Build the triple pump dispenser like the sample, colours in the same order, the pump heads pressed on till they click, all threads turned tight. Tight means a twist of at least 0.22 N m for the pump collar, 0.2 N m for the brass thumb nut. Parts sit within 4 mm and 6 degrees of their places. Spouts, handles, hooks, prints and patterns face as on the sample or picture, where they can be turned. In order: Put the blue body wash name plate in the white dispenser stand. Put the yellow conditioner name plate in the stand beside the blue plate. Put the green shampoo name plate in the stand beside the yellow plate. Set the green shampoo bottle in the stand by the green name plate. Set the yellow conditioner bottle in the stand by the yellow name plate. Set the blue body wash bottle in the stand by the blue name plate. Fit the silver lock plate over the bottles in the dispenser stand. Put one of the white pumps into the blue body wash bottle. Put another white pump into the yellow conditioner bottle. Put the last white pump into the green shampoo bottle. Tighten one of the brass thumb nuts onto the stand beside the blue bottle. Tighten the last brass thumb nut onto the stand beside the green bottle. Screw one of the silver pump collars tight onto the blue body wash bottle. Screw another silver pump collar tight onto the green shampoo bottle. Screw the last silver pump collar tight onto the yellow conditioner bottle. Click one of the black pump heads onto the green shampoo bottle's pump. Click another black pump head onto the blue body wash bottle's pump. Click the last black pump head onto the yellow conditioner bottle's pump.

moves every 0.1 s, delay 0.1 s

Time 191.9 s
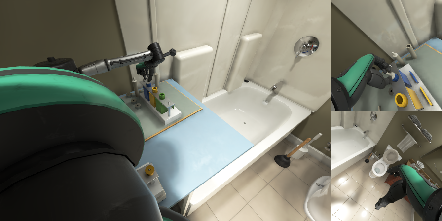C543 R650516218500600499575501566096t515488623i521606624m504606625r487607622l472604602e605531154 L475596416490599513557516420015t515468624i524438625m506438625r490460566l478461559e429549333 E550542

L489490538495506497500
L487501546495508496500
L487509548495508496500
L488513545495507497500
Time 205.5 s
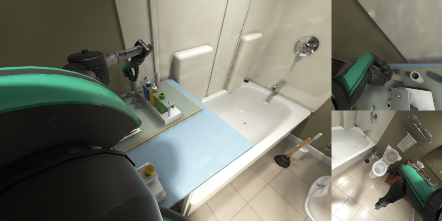C543 R650516218500600499575501566096t515488623i521606624m504606625r487607622l472604602e605531154 L450608434500600500591500458000t515460624i524446625m506446625r490460564l479460558e447548342 E550542

Lr500500497
Lr500499498l500500498
hold
L500493500
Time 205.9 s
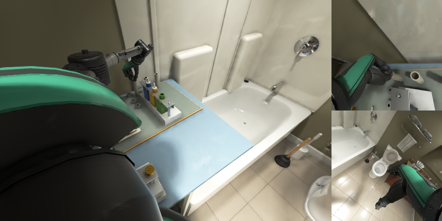C543 R650516218500600499575501566096t515488623i521606624m504606625r487607622l472604602e605531155 L450608434500600500591500458000t515460624i524447626m506446626r490460561l479460555e447548342 E550542

L500480500r500499499l500499499
L500468500
L500460499
L500456499
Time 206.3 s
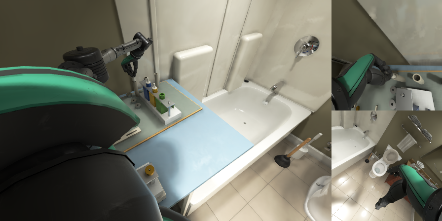C543 R650516218500600499575501566096t515488623i521606624m504606625r487607622l472604602e605531154 L450598434500600500591500459000t515460624i524447626m506446626r490459560l478459554e446546342 E550542

L499455500
L502459492500503500500
L507467476500508500500
L510476462500513500500
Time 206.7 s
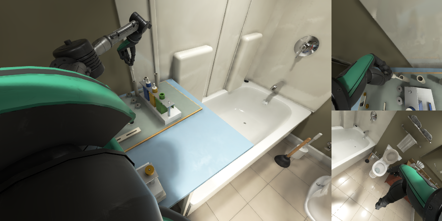C543 R650516218500600499575501566096t515488623i521606624m504606625r487607622l472604602e605531154 L451580431500600500590500455000t515460624i524447626m506446626r490459560l478459554e443541341 E550542

L512485452500516500500
L516491448500517500500
L522493448499517500500
L529493453498518500500e478496483
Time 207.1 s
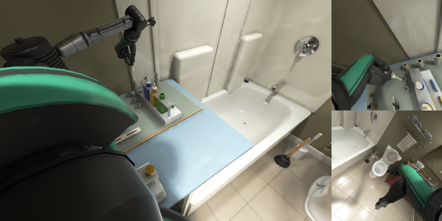C543 R650516218500600499575501566096t515488623i521606624m504606625r487607622l472604602e606531155 L457573411499600502577502436000t515460624i524447626m506446626r490459560l478459554e424537331 E550542

L537493460498518499500
L544493468499518499500
L549493475499518500500
L551494480499517500500
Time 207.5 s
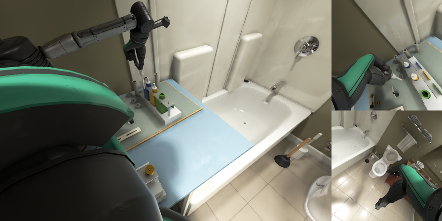C543 R650516218500600499575501566096t515488623i521606624m504606625r487607622l472604602e606531155 L474570395500600502557501418000t515460624i524447626m506446626r490459560l478459554e418536326 E550542

L550495483499516500500
L540501487499514499500
L525509493499509499500
L511511496
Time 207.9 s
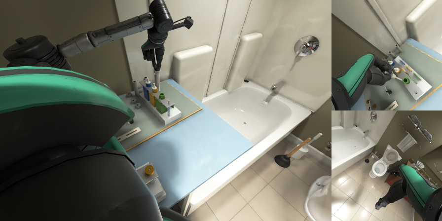C543 R650516218500600499575501566096t515488623i521606624m504606625r487607622l472604602e605531154 L493569389500600501538501407000t515460624i524447626m506446626r490459560l478459554e425537331 E550542

L503506498500501500500
hold
hold
hold
L499502503
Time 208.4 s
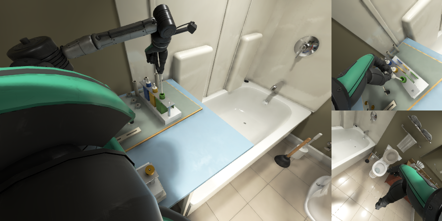C543 R650516218500600499575501566096t515488623i521606624m504606625r487607622l472604602e606531155 L495571388500600500536501407000t515460624i524447626m506446626r490459560l478459554e426537332 E550542

L498505506500500499500
L498508504
L499509501
L500511500
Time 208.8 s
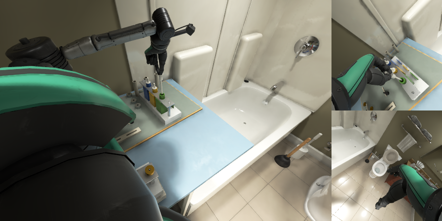C543 R650516218500600499575501566096t515488623i521606624m504606625r487607622l472604602e605531154 L494574390501600500536500407000t515460624i524447626m506446626r490459560l478459554e426538332 E550542

L501514499
L501518499
L500521499
L500522499
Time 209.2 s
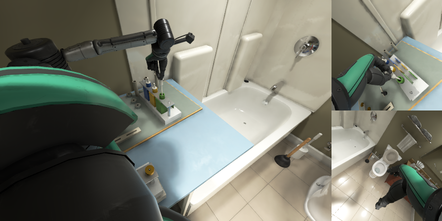C543 R650516218500600499575501566096t515488623i521606624m504606625r487607622l472604602e605531155 L494581390500600500536500407000t515460624i524447626m506446626r490459560l478459554e425538332 E550542

L500522499
L500518499
L500515499
L500511499
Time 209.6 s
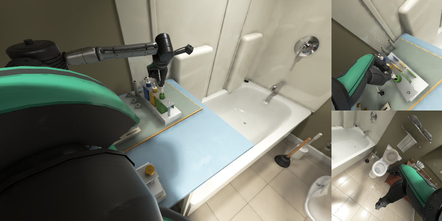C543 R650516218500600499575501566096t515488623i521606624m504606625r487607622l472604602e605531154 L494590389500600500536500407000t515460624i524447626m506446626r490459560l478459554e425538331 E550542

L500509499
L500509499
L500510500
L500512500
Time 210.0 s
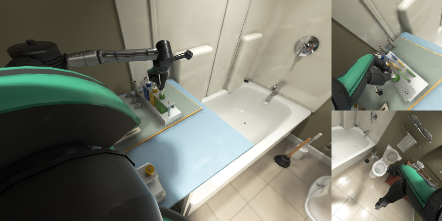C543 R650516218500600499575501566096t515488623i521606624m504606625r487607622l472604602e605531155 L494594389500600500536500407000t515460624i524447626m506446626r490459560l478459554e425539331 E550542

L500512500
L500510499
L500507499
L500505500
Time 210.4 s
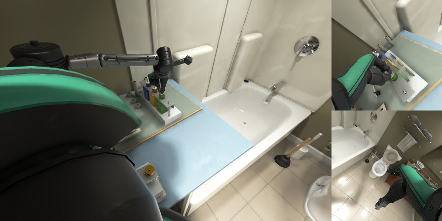C543 R650516218500600499575501566096t515488623i521606624m504606625r487607622l472604602e605531155 L495599389500600500536500407000t515460624i524447626m506446626r490459560l478459554e425539332 E550542

L500503500
hold
hold
Lt501495499i499502499m500502499
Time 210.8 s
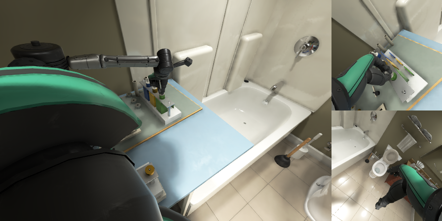C543 R650516218500600499575501566096t515488623i521606624m504606625r487607622l472604602e605531155 L495600389500600500536500407000t515460624i524447626m506446626r490459560l478459554e426540332 E550542

Lt500500499i500497499m500498499r500500502l500500502
Lt500506500i500493500m500493500
Lt500508500i500492500m500492500l501502504
Li500493500m500493500r499500502
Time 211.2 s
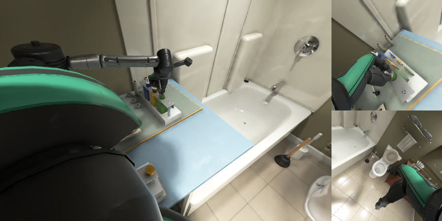C543 R650516218500600499575501566096t515488623i521606624m504606625r487607622l472604602e605531155 L495600389500600500536500407006t515463624i524442625m506442625r490459562l478460556e426540332 E550542

Li500497500m500497500l500501503
Lr500500502
Lm500501500r500500502
L500493500t500505500i500495500m500495500
L500481500t500510500i500491500m500491500r500501501
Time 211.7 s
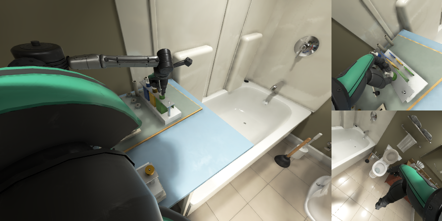C543 R650516218500600499575501566096t515488623i521606624m504606625r487607622l472604602e605531155 L495600389500600500536500407015t515468625i524438625m506438625r490459565l478461560e426540332 E550542

L495472498500497500500r500501501
L487469495500490500500t500505500
L477475492500484500500
L468486489500482500500
